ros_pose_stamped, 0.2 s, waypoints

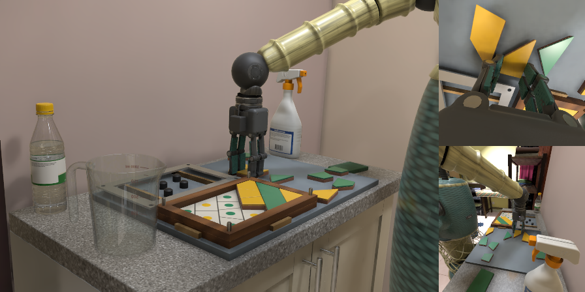R 634 27 46, -1 0 -100, -97 -26 1, 43. Camera -199 655 339, 81 -54 -23, -54 -84 3
pose: {position: {x: 0.6341, y: 0.0270, z: 0.0463}, orientation: {x: 0.793, y: -0.609, z: -0.006, w: 0.002}}
gripper: {position: 0.0430}

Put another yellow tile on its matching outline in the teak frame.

pose: {position: {x: 0.6276, y: 0.0319, z: 0.0708}, orientation: {x: 0.760, y: -0.650, z: -0.006, w: 0.002}}
gripper: {position: 0.0331}
